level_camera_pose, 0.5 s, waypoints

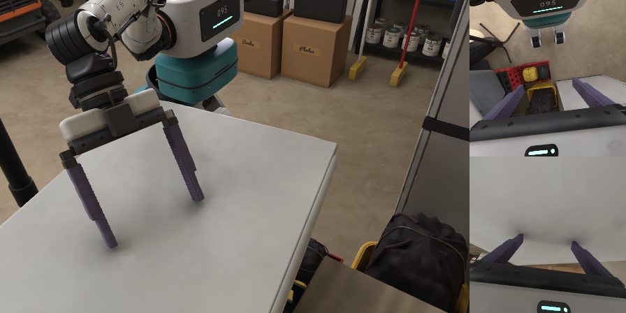R -126 429 387, 34 82 -46, 80 1 61, 128. L 120 322 1030, 0 100 0, 54 0 84, 128. Camera 1478, -2 64 77, 100 3 0
R469607347534582454580501561128 L530581507500600500554500584128

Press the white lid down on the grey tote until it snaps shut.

R468606346533582454579501561128
